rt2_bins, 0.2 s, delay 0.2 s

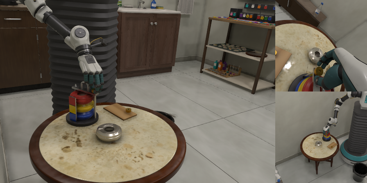R 239 -508 657, 0 0 -100, 75 -66 0, 27, tips 15 26 124, 23 68 125, 6 68 125, -10 40 66, -21 39 60. Base. Camera 582 -1371 1030, -17 91 -38, 98 21 6

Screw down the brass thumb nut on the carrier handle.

0 128 128 128 128 128 127 205 128 127 128 128 129 128 128 129 128 128 128 128 128 128 128 128 128 128
